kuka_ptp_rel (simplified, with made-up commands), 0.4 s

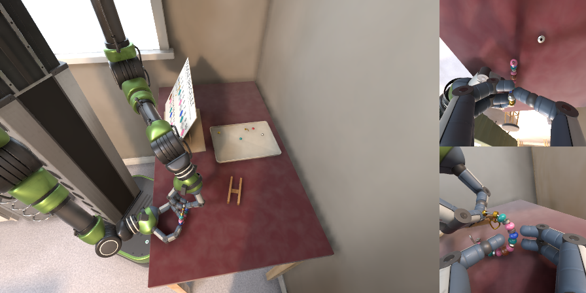R joints 10 -5 40 111 -79 -49, 440 -115 33, 95 30 -7, 29 -95 -15, 22, tips 0 -20 130, 12 19 131, -12 19 131. L joints -38 -1 88 -16 -51 -124, 431 -72 67, -5 -31 -95, 99 7 -8, 1, tips 0 9 129, 12 -6 129, -12 -10 130. Torso joints 755. Base. Camera 625 -303 732, -20 61 -77, 94 35 2

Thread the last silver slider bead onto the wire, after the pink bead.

R: PTP_REL {A1 -0.04, A2 0.04, A3 -0.11, A4 -0.31, A5 -0.27, A6 -0.34}
L: PTP_REL {A1 0.89, A2 -0.90, A3 0.56, A4 1.69, A5 1.79, A6 -0.96}
